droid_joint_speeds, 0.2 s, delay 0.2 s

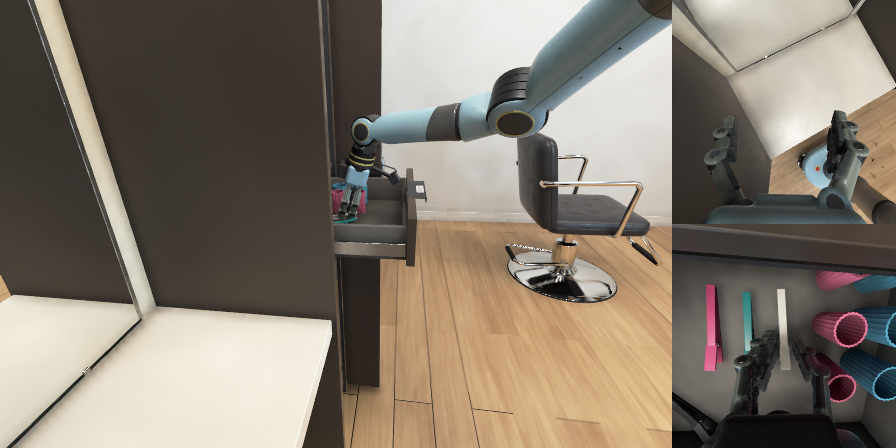R joints 22 42 52 42 -66 -31, 482 -637 888, 28 -7 -96, 8 -99 10, 22. L joints 41 7 85 25 -99 156, 639 224 1119, 43 -30 -85, -51 -86 4, 104. Torso joints 593. Camera 343 207 1244, 18 -89 -41, -98 -17 -5

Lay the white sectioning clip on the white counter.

[0.00, 0.00, 0.01, 0.00, 0.00, 0.00, 0.99, 0.00, 0.00, 0.00, 0.00, 0.00, 0.00, 0.00, 0.000]
